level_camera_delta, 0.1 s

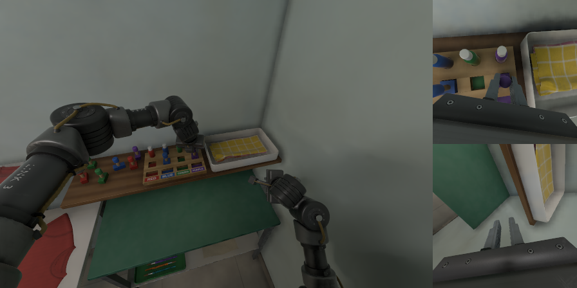R 206 560 399, 4 74 67, 4 -67 74, 18. L -104 527 560, 2 90 44, 100 2 -7, 22. Base. Head 0 41. Camera 1644, 0 66 75, 100 0 0

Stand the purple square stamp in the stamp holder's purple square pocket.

R500500500 L500504499500500500494 B500500500
